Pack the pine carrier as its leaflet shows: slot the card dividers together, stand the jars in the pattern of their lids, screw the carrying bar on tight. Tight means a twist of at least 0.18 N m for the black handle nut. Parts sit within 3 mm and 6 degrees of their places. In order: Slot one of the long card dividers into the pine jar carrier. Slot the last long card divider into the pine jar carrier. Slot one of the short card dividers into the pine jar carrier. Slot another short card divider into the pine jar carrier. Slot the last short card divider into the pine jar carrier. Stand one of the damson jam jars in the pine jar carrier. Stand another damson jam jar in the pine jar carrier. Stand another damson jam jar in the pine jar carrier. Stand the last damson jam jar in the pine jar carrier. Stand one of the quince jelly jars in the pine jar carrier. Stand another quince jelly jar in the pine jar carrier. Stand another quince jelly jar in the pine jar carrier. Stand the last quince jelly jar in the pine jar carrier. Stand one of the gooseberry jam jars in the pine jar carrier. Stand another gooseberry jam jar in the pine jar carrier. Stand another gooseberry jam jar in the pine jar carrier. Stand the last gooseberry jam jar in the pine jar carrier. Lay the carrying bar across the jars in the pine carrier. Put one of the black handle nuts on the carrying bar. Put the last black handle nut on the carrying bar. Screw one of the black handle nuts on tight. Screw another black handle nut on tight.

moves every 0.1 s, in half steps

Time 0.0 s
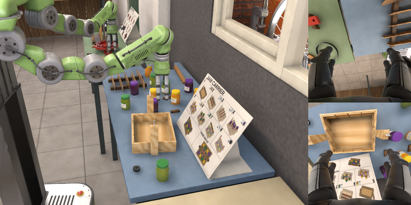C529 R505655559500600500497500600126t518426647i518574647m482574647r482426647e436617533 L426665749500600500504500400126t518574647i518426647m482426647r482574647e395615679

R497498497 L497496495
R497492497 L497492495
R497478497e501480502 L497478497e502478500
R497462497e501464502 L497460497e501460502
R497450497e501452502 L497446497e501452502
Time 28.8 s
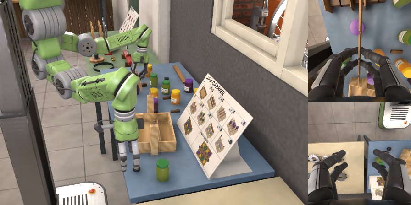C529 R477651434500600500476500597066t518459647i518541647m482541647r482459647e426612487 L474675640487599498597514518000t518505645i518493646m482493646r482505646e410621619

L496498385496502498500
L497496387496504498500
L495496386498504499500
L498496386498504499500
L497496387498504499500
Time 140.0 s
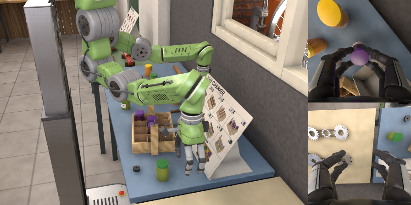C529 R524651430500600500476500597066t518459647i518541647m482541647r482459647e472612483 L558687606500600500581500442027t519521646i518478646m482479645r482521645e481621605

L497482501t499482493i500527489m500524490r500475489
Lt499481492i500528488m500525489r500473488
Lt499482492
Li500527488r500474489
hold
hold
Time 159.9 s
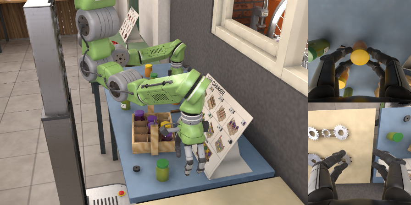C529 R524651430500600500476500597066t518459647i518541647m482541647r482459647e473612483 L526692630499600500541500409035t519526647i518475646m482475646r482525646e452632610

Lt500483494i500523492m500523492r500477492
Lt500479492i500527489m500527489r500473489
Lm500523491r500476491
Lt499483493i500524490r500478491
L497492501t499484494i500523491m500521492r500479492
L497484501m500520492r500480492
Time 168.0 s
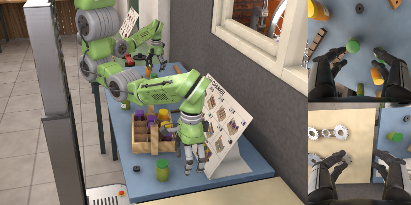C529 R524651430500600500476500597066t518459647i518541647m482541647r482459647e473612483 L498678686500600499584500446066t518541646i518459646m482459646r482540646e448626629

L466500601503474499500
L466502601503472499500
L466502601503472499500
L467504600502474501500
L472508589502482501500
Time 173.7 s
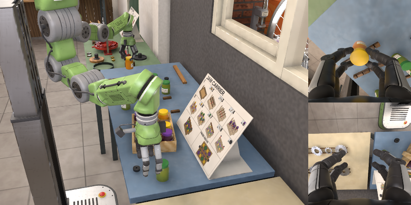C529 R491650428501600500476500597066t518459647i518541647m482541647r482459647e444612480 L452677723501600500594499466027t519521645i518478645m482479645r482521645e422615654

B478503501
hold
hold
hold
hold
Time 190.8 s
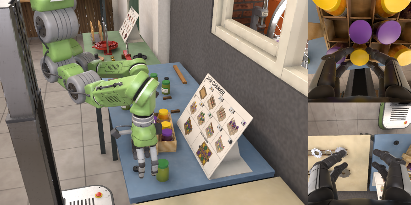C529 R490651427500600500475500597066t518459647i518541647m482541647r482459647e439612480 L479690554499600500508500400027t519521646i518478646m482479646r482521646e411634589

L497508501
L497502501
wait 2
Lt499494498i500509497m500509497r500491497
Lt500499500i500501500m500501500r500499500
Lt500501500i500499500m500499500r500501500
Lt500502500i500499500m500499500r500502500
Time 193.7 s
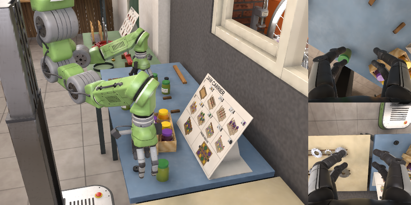C529 R490651427500600500475500597066t518459647i518541647m482541647r482459647e439612480 L480673619500600500582500442066t518541647i518459647m482459647r482540646e407630603

L517504587503462499500
L518504585501462498500
L516504584501462498500
L515504583503462499500
L515506583503462499500
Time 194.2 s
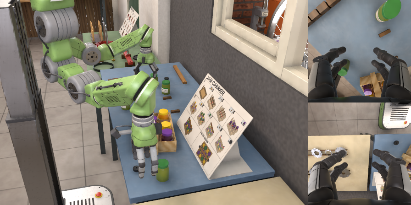C529 R490651427500600500475500597066t518459647i518541647m482541647r482459647e439612480 L485675642500600500597500475066t518541647i518459647m482459647r482540646e417629612

L515504583501462498500
L515504581501462498500
L515506579501462498500
L513506578503462499500
L513506578503462499500
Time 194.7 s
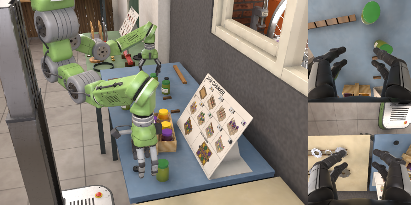C529 R490651428500600500475500597066t518459647i518541647m482541647r482459647e439612480 L490677664500600500599500511066t518541647i518459647m482459647r482540646e426627623

L512506575501462498500
L513508569501464498500
L511508563501468498500
L511510559503478499500
L509516554503490499500
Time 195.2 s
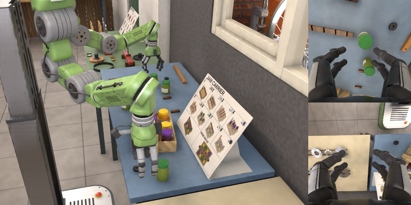C529 R490651428500600500475500597066t518459647i518541647m482541647r482459647e439612480 L494679682500600499592501540066t518541647i518459647m482459647r482540646e434622634

L506524537
L505528522501500498500
L502520510
hold
hold
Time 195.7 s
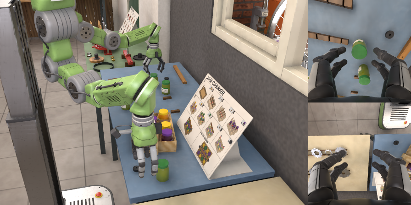C529 R490651428500600500475500597066t518459647i518541647m482541647r482459647e439612480 L495685688500600500591500541066t518541647i518459647m482459647r482540646e436620639

hold
hold
L497514501t500497500i500503500m500503500r500497500
L497528501t500491500i500508500m500508500r500492500
L497532501t500488500i500512500m500512500r500488500
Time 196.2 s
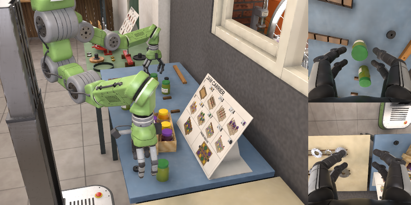C529 R490651428500600500475500597066t518459647i518541647m482541647r482459647e439612480 L495688688500600500591500541060t518537647i518462647m482462647r482538647e436620639

L498526499t500488500i500512500m500512500r500488500
L498516499t500488500i500512500m500512500r500488500
L498508499t500499500i500502500m500502500r500498500
Lt500492498i500512497m500513497r500488497
Lt500482494i500525491m500526491r500475491
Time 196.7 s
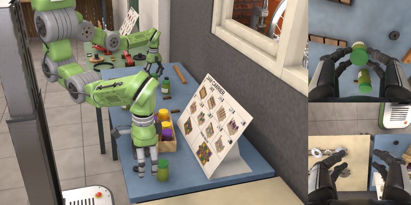C529 R490651428500600500475500597066t518459647i518541647m482541647r482459647e439612480 L495692688500600500591500541033t518524646i518475646m482475646r482524646e436621639

Lt500473489i500537483m500537483r500464483
Lt500474489i500535483m500535483r500465483
L497492501t500478490i500532485m500532485r500469485
L497486501t499480492i500528488m500528487r500472488
L497474501t499482493i500526490m500526489r500475490
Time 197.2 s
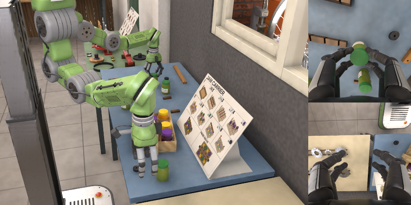C529 R490651428500600500475500597066t518459647i518541647m482541647r482459647e439612480 L495691688500600500591500541026t519520646i518478646m482479646r482521645e436621639

L498468499t499484493i500524490m500524490r500477490
L498468499t499484494i500523491m500523491r500478491
L498472499t499485494i500522491m500522491
L498482499i500522492r500479492
hold
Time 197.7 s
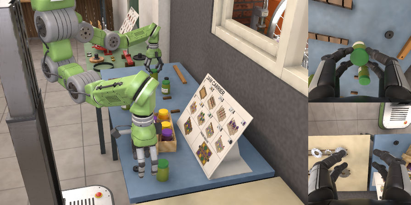C529 R490651428500600500475500597066t518459647i518541647m482541647r482459647e439612480 L495685688500600500591500541027t519521646i518478646m482479646r482521646e436620638

hold
Lm500521491
L496494498
L497476492
L499458484
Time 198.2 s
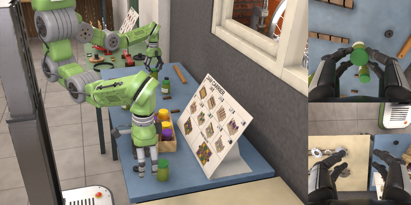C529 R490651428500600500475500597066t518459647i518541647m482541647r482459647e439612480 L495682687500600500591500541027t519521646i518478646m482478646r482521646e436620638

L500452464
L502458443500502500500
L504466419499506502500
L506472402499508502500
L507476396499510502500
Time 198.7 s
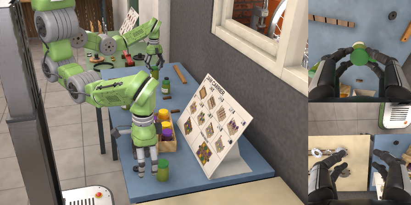C529 R490651428500600500475500597066t518459647i518541647m482541647r482459647e439612480 L496672668500600501593499537027t519521646i518478646m482478646r482521646e432623628

L508480394497510501500
L510482394497510501500
L512484394497508501500
L513486393499508502500
L513488393500508500500
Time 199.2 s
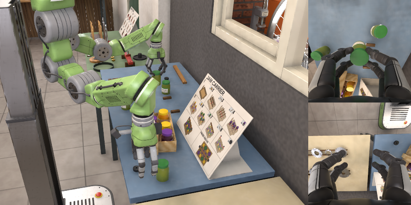C529 R490651428500600500475500597066t518459647i518541647m482541647r482459647e439612480 L500668640500600501596500529027t519521646i518478646m482478646r482521646e429625615

L513490393498510499500
L514490395497510501500
L514488395497508501500
L514488395498508499500
L514488395498508499500
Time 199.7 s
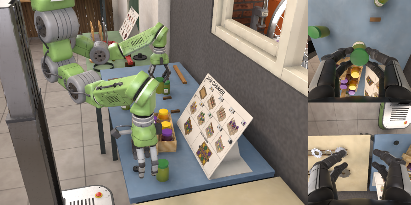C529 R490651427500600500475500597066t518459647i518541647m482541647r482459647e439612480 L504666611500600500598499521027t519521646i518478646m482478646r482521646e430626605

L513488397500508500500
L511488396497508501500
L509490395497510501500
L511490396498510499500
L509492395498508499500
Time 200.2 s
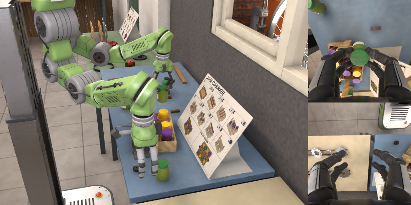C529 R490651427500600500475500597066t518459647i518541647m482541647r482459647e439612480 L507664582500600500599500513027t519521646i518478646m482478646r482521646e434624594

L507492396498508499500
L505494400498510499500
L504500411
L502508428
L501516453
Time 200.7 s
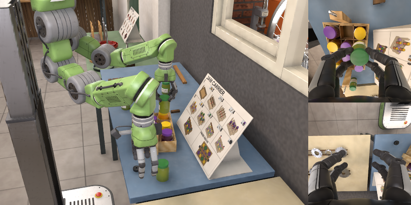C529 R490651427500600500475500597066t518459647i518541647m482541647r482459647e439612480 L509665558499600500600501508027t519521646i518478646m482478646r482521646e438622584

L498522477
L496516494
hold
hold
hold
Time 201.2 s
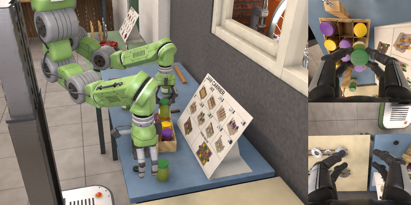C529 R490651428500600500475500597066t518459647i518541647m482541647r482459647e439612480 L509668556500600499600500508027t519521646i518478646m482478646r482521646e438624582

L497508501i501522491m501522492r501479492
L498520499499502497500
L499534502
L499546502500500500500
L496550503
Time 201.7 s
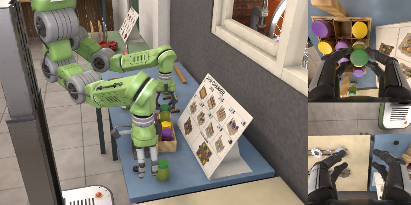C529 R490651427500600500475500597066t518459647i518541647m482541647r482459647e439612480 L509677556500600500600500507027t519521646i518478646m482478646r482521646e437627583

L496548503
L497544501i501522491m501522491r501480492
L497538501i501522491m501522491r501480492
L496530500i501522491m501522491r501480492
L496524503i501522491m501522491r501479492
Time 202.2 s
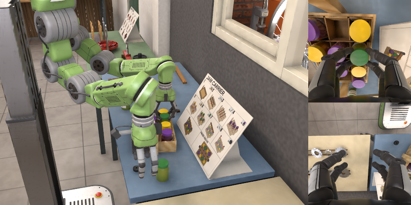C529 R490651427500600500475500597066t518459647i518541647m482541647r482459647e439612480 L509688556500600500600500507027t519521646i518478646m482478646r482521646e436630583

L496516503i501522491m501522491r501479492
L497508501i501522491m501522491r501479492
L497502501i501522491m501522491r501479492
Li501522491m501522491r501479492
Li501522491m501522491r501479492
Li501522491m501522491r501479492
L497498501t499489496i501517494m501517494r501484494
Lt500496499i500506499m500506499r500494499
Lt500501500i500499500m500499500r500501500
Lt500501500i500499500m500499500r500501500
Lt500501500i500498500m500498500r500501500
